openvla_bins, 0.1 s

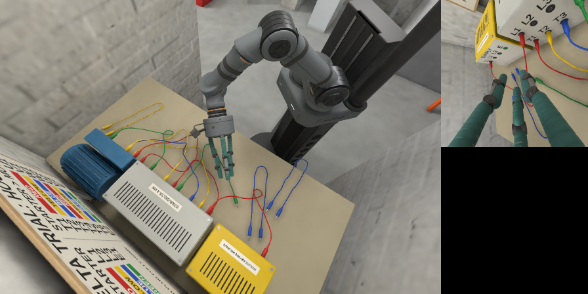R 20 94 686, 15 98 14, -92 9 38, 30. Base. Camera 831, 3 -45 -90

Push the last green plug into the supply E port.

137 137 137 129 125 122 60 128 128 128
